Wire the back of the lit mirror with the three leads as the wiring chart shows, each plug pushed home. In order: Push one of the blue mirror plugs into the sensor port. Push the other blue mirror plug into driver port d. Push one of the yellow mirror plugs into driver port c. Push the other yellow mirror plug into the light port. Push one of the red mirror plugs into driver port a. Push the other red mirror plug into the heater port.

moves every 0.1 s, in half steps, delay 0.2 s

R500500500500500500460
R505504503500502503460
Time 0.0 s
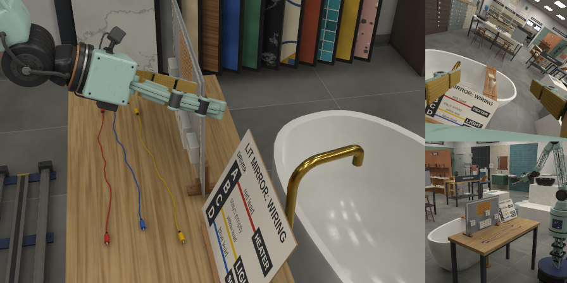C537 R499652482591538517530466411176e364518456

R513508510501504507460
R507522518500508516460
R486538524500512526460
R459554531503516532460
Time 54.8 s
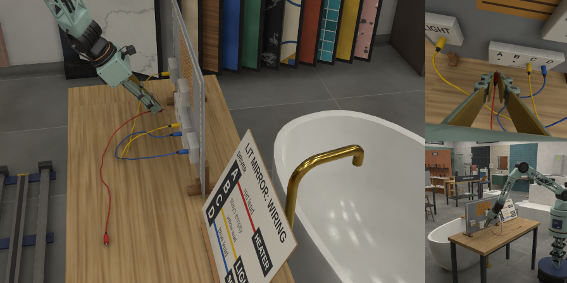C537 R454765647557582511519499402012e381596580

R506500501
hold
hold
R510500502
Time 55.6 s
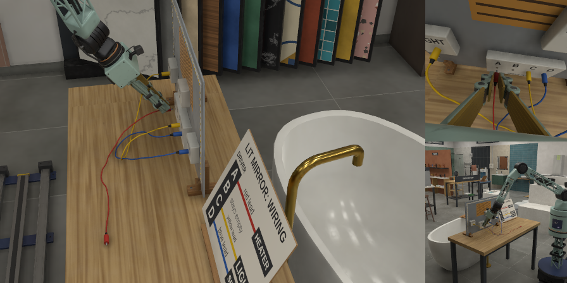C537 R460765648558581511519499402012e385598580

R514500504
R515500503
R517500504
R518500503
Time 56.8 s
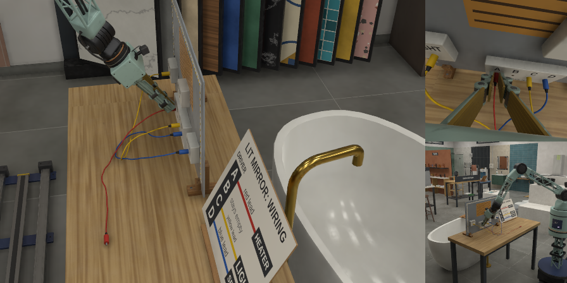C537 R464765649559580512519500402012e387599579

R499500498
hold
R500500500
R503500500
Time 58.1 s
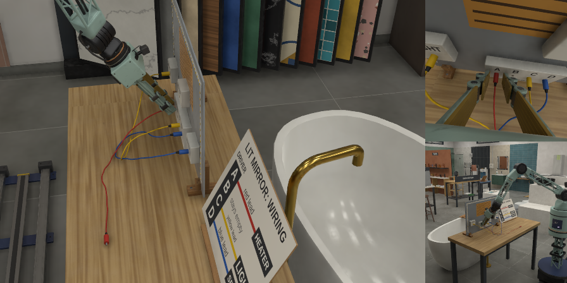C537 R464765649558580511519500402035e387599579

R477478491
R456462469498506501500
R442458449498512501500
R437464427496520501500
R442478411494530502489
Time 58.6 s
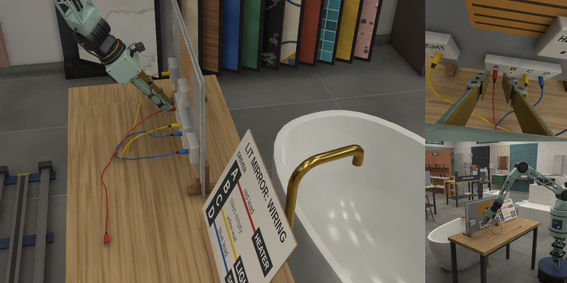C537 R459761646558580511518500402035e384594577

R452490404493538504500
R458496408493540504500
R464502413493542504500
R470506413493542504500
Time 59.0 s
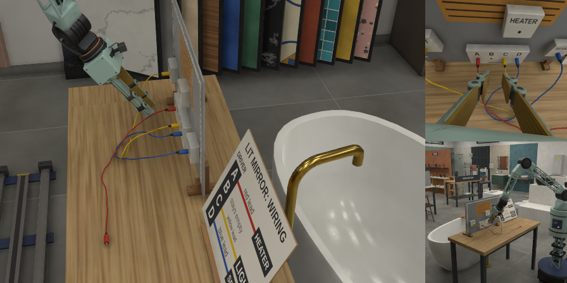C537 R448755629559581500500500400028e376584574

R474508415493542504500
R474508418493542504500
R475510419493542504500
R477510418494542505500
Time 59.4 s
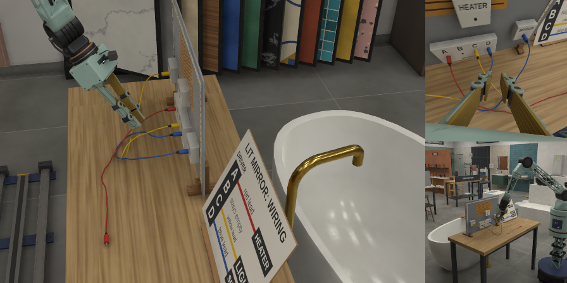C537 R441755611555582483473498404024e375582573

R480510418492542506500
R482510419492542506500
R484512420494542505500
R485514419495542507500
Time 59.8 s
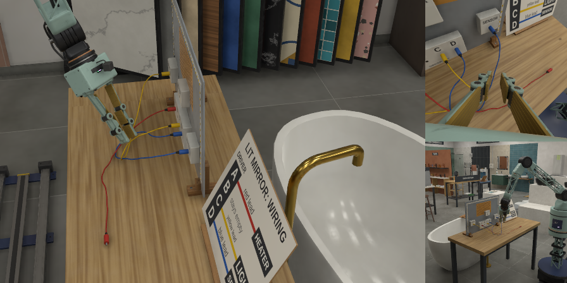C537 R436757594546582466447495415024e377583572

R488516419495542507500
R490516418495540507500
R490516415495540507500
R491518414496540508500
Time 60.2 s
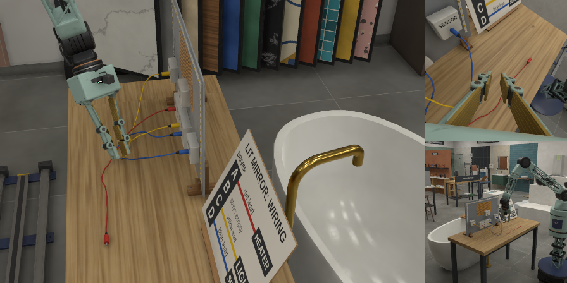C537 R433760578532583453425491434024e384584570

R494522411498542507500
R495526406498542507500
R496532400497538505500
R496538400498532504500
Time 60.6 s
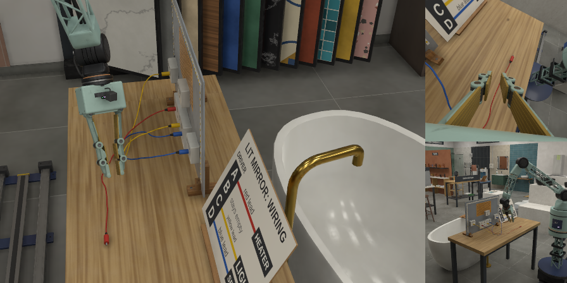C537 R431763560514583446410488458024e395585565

R496542410498522504500
R497542424
R499536452498504501500
R498526473
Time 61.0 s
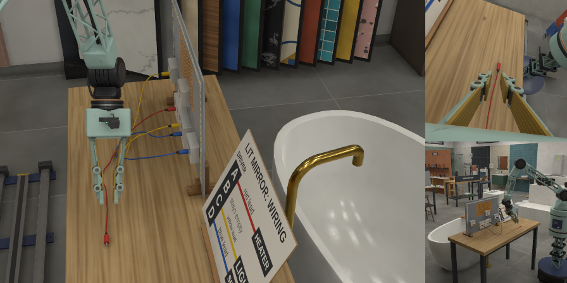C537 R430771539500583444403485479024e409588559

R500512490
hold
hold
R499510493
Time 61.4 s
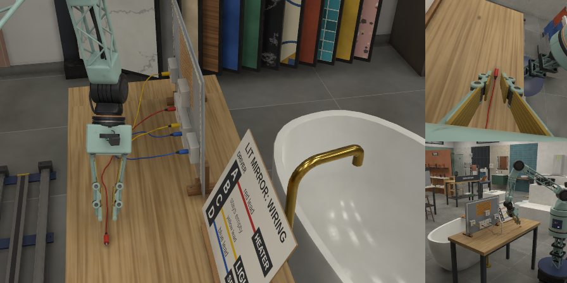C537 R429777532498582443403484481024e414592558

R501520486500502500500
R501528479500504500500
R501530479500504500500
R499530480
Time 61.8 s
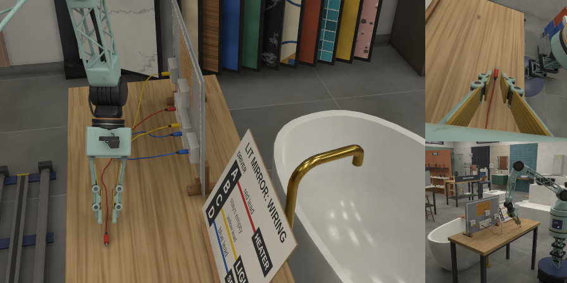C537 R429779531498582443403484481024e415594559

R500528482
R499520486
R500514490
hold
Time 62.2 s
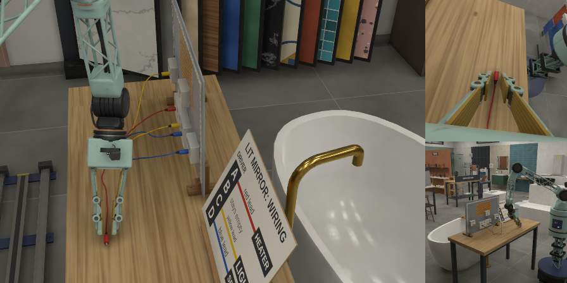C537 R429785526496582443403484483024e420599559

hold
R499502498500500500476
hold
hold
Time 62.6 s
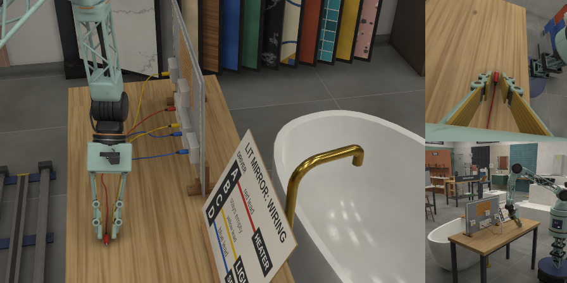C537 R429786525497582443403485483024e420600559

hold
hold
hold
hold
hold
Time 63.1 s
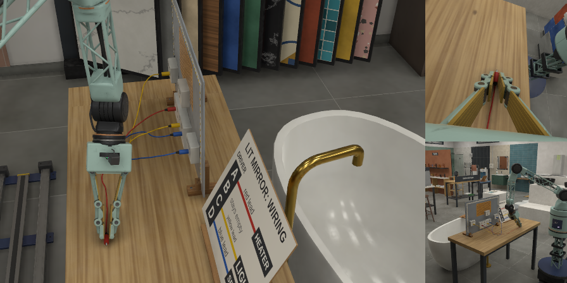C537 R429787525497582443403485483012e420600559

R501488507
R503472516
R506448536500494500500
R509432555502488499500
R513430569500478497500
R517438574500468497500
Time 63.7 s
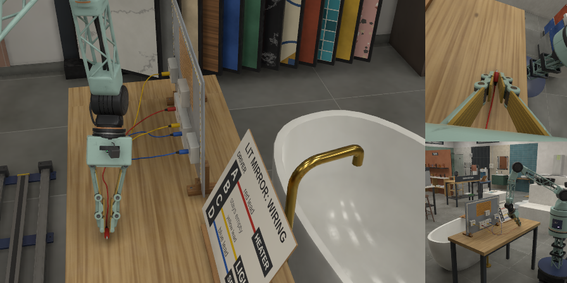C537 R430781529498583444403485481012e417595558

R517452574499464496500
R517460571501462494500
R517466568502462496500
R518470566502460496500
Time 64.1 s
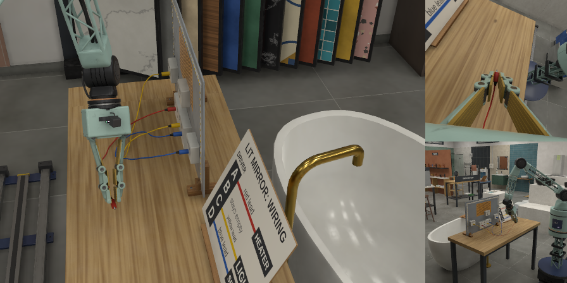C537 R433768544510583445408486462012e404585560

R516472564502460496500
R516472564503462495500
R516472564503462495500
R515472563505460496500
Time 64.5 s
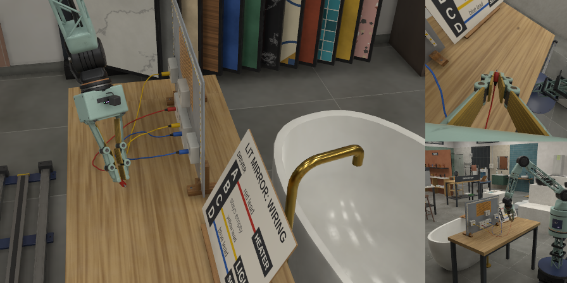C537 R437761557526583451422488438012e394580562

R515472563505460496500
R515472563505462496500
R516474564505462496500
R516472564506462498500
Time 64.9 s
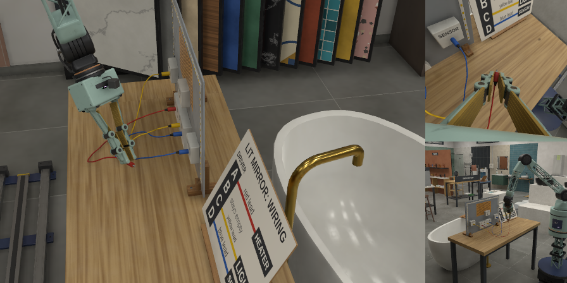C537 R440755571540584462442491419012e386575562

R516470564506460498500
R516470564504460499500
R516472567506462501500
R519470570506462501500
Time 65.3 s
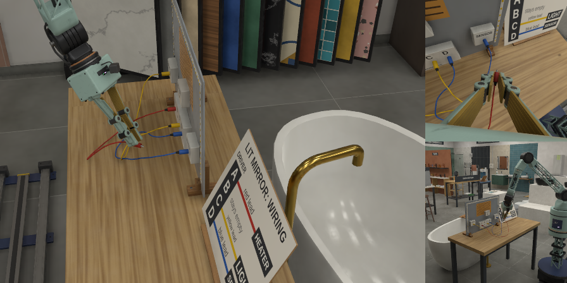C537 R444749584549584476466494406012e381571560

R520468572506460501500
R523468575506460498500
R532466583506462498500
R543464587507466499500
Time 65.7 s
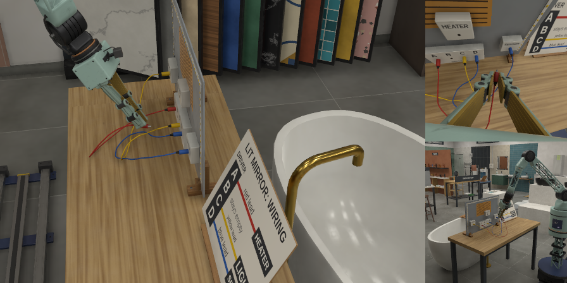C537 R447743599553584492493495400012e379566557

R554468575507476499500
R560476557509486498500
R550488536507492496500
R537494516
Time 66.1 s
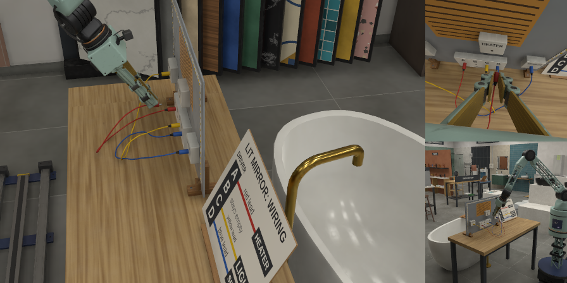C537 R455736615553584506516497401012e382565554

hold
R507498499
hold
hold
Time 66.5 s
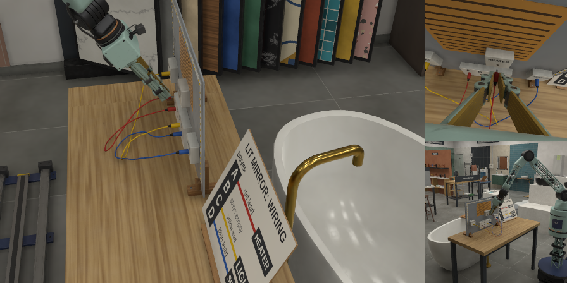C537 R463734620554583511519500402012e385566553

R508500501
R518500503
R521502503
R515500503
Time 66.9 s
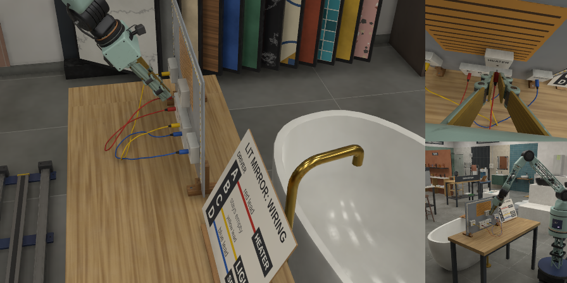C537 R464734620555583511519500402012e386566553

R513498503
R513500503
R515500503
R517500504
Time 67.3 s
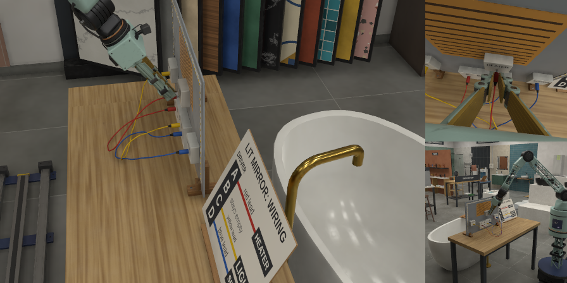C537 R467735621554583511519500402012e388567553

R518500503
R519500505
hold
R510500502
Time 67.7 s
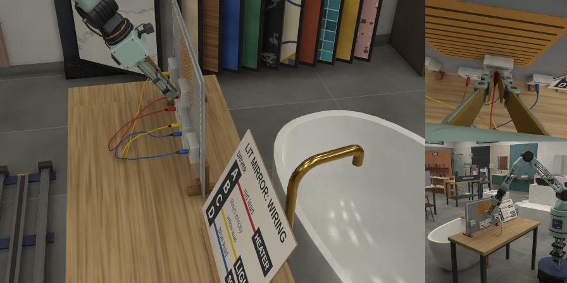C537 R468734621553584510519500402012e389568553

R503500500
R497500500
hold
R499500498
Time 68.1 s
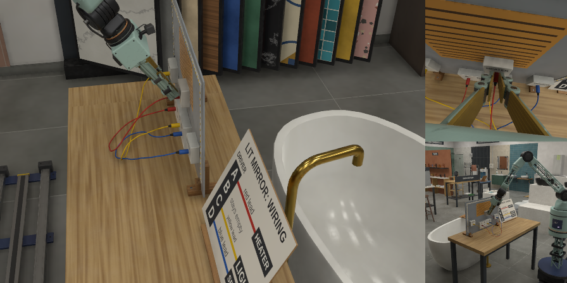C537 R469735621554583511519501402012e389568553

hold
hold
R502500499
R503500500498502501523
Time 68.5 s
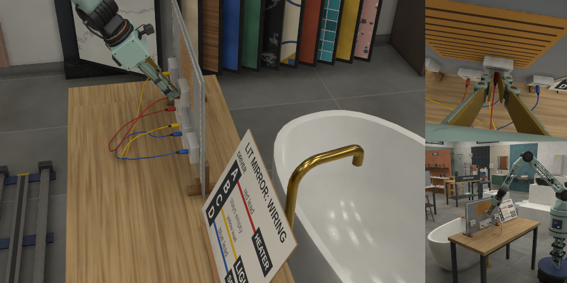C537 R469735621555583512519501402012e389568553

R503500500
hold
hold
hold
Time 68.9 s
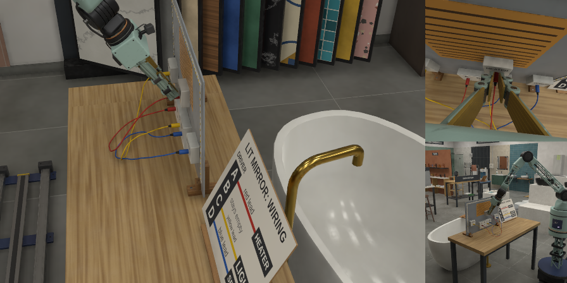C537 R469735621554583510519500402015e389568554

hold
hold
hold
R492488499
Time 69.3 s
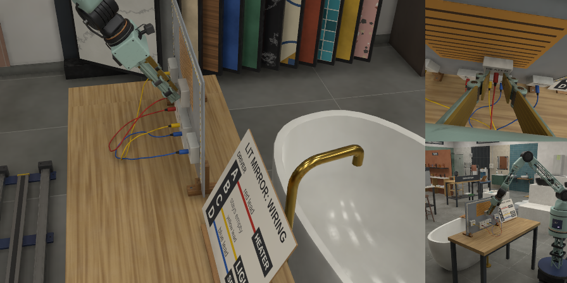C537 R469735621555583510519500402035e389568554

R481472495
R458448490
R440432487500500500540
R426422486498500501540
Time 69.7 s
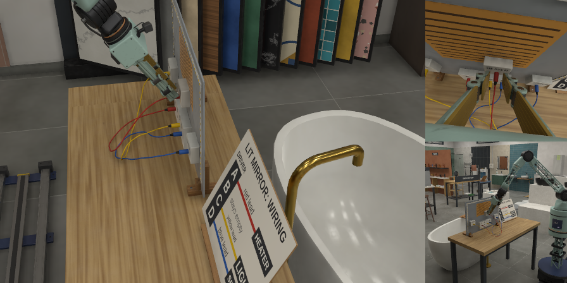C537 R467732621555583510519500402035e387566552

R420424485498500501540
R423434485498502501540
R432444486497502503540
R453462490497500503540
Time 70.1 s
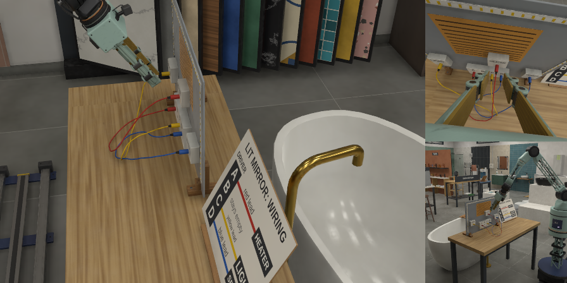C537 R453717618555583512520501402046e375553544

R472478494497500503540
R486492496498502501540
R494498499498502501540
R499500498498500501540
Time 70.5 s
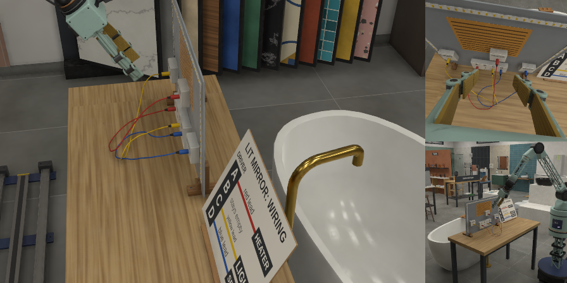C537 R443708616555583511520501402103e367546538

R500500500498500501540
R500500500500500500530
hold
hold
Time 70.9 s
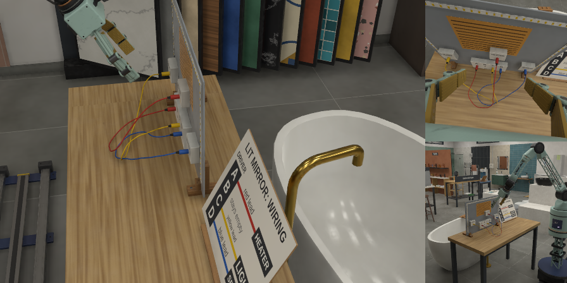C537 R442708616555583511519500402160e366546538

hold
hold
hold
hold
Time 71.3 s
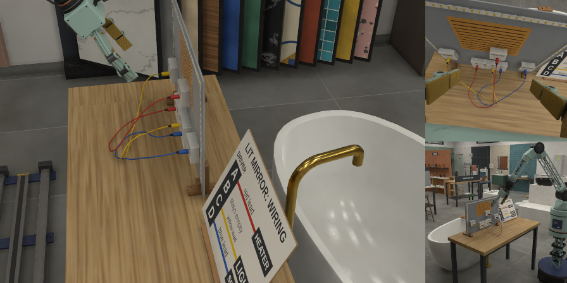C537 R442708616555583511519500402176e366546538

hold
hold
hold
hold
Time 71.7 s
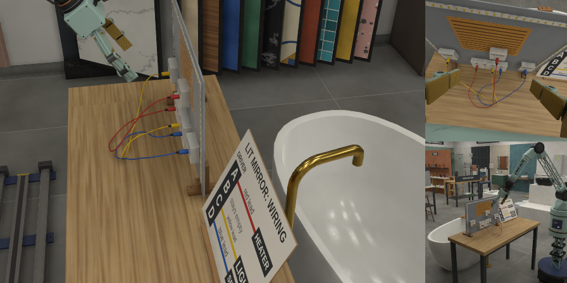C537 R442708616555583511519500402176e366546538

hold
hold
hold
hold
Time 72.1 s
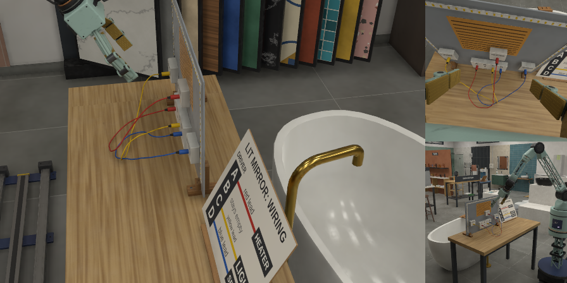C537 R442708616555583511519500402176e366546538

done
